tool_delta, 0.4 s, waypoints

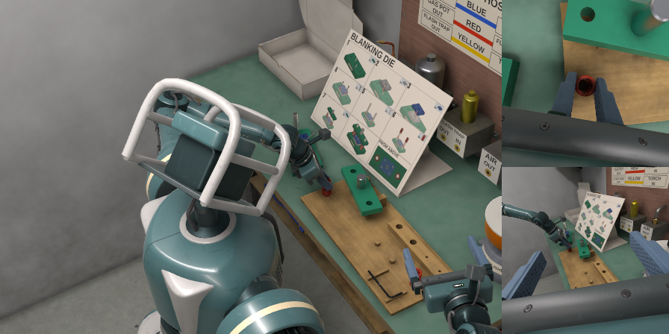R 267 940 764, -8 7 99, 99 -11 8, 110. L 97 1219 1253, 50 86 9, 18 0 -98, 24. Base. Camera 1275, -6 67 74, 100 9 0

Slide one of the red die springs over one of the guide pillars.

L525489455506498489476
